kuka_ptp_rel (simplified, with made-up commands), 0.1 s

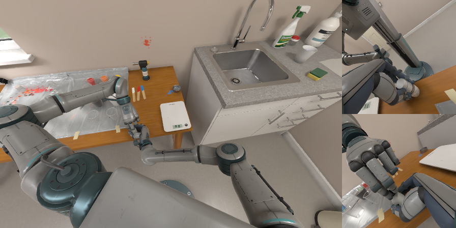R joints 59 -12 62 83 -41 66 -12, 340 354 813, 4 94 -33, 100 -6 -7, 25, tips 14 25 122, 24 61 122, 4 67 122, -12 68 119, -28 63 108. L joints 75 87 87 106 81 112 24, 339 351 859, -1 1 -100, 71 71 0, 21, tips 15 -30 122, 23 -67 123, 6 -65 123, -8 -30 75, -17 -32 67. Torso joints 809. Camera 116 25 1453, 52 21 -83, 37 -93 0

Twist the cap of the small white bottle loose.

R: GRIP(9.7)
L: PTP_REL {A1 0.00, A2 -0.04, A3 -0.01, A4 -0.05, A5 0.00, A6 0.01, A7 -0.01}
L: GRIP(6.4)
L: SET_index({index_x -0.2, index_y 1.1, index_z 0.2})
L: SET_ring({ring_x 0.1, ring_y 0.2, ring_z -1.1})
L: SET_little({little_x -0.5, little_y 0.2, little_z -1.5})
